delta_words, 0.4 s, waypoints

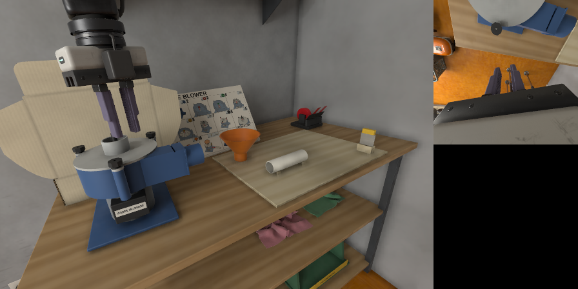R -162 81 320, 1 100 0, 63 -1 77, 21. Base. Camera 362, -3 36 93, 100 9 0

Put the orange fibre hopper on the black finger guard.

R right 95 down 43 away 115 tipaway 12 ccw 19 tipright 6 open 9 B500500500
